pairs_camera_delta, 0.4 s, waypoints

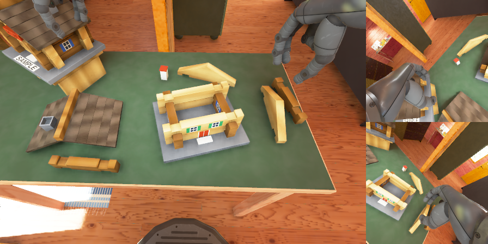R 188 -96 312, 0 55 83, -25 -81 54, 35, tips 15 22 124, 24 72 125, 6 72 125, -10 40 66, -22 39 60. L -250 -219 397, 1 55 83, -31 79 -52, 54, tips 15 -12 125, 24 -81 126, 7 -81 126, -10 -41 66, -21 -39 60. Base. Camera 458, -1 -55 -83

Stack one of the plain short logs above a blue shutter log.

R: position x=-2 y=+1 z=-1 rotation rx=+0.1 ry=+0.2 rz=-0.1 grip=+1 thumb thumb_x=+0 thumb_y=+0 thumb_z=+0 middle middle_x=+0 middle_y=+0 middle_z=+0 ring ring_x=+0 ring_y=+0 ring_z=+0 little little_x=+0 little_y=+0 little_z=+0 | L: position x=-1 y=+1 z=-1 rotation rx=-0.1 ry=+0.3 rz=-0.1 grip=-1 thumb thumb_x=+0 thumb_y=+0 thumb_z=+0 index index_x=+0 index_y=+0 index_z=+0 middle middle_x=+0 middle_y=+0 middle_z=+0 little little_x=+0 little_y=+0 little_z=+0 | base forward=-23 left=+47 turn_left=+0.0
